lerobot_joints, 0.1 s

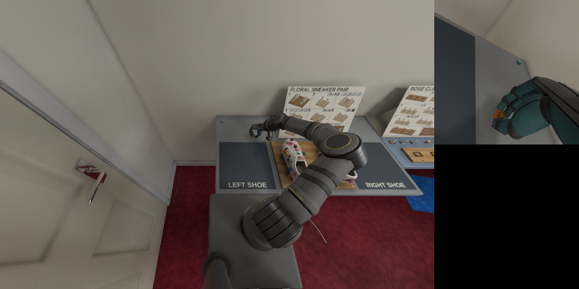R joints 56 64 50 90 -15 30 -68, 543 -65 843, 0 0 -100, 66 75 0, 10, tips 13 28 104, 20 52 105, 5 50 105. Torso joints 576. Base. Head 0 56. Camera 11 159 1536, 56 0 -83, 0 -100 0
{"j1.pos": 56.1, "j2.pos": 63.7, "j3.pos": 50.3, "j4.pos": 90.1, "j5.pos": -14.6, "j6.pos": 30.2, "j7.pos": -67.6, "grip.pos": 13, "thumb_x.pos": 13.1, "thumb_y.pos": 27.8, "thumb_z.pos": 104.2, "index_x.pos": 19.6, "index_y.pos": 51.5, "index_z.pos": 104.7, "middle_x.pos": 5.2, "middle_y.pos": 50.1, "middle_z.pos": 104.9, "t1.pos": 576.0, "forward.pos": 0.0, "left.pos": 0.0, "turn_left.pos": 0.0, "pan.pos": 0.0, "tilt.pos": 56.0}

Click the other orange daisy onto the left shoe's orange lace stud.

{"j1.pos": 66.7, "j2.pos": 53.1, "j3.pos": 52.4, "j4.pos": 99.1, "j5.pos": -11.4, "j6.pos": 33.1, "j7.pos": -64.7, "grip.pos": 0, "thumb_x.pos": 13.3, "thumb_y.pos": 35.8, "thumb_z.pos": 101.7, "index_x.pos": 18.9, "index_y.pos": 47.5, "index_z.pos": 103.6, "middle_x.pos": 5.1, "middle_y.pos": 45.5, "middle_z.pos": 103.0, "t1.pos": 576.0, "forward.pos": 0.0, "left.pos": 0.3, "turn_left.pos": 0.0, "pan.pos": 0.0, "tilt.pos": 56.0}
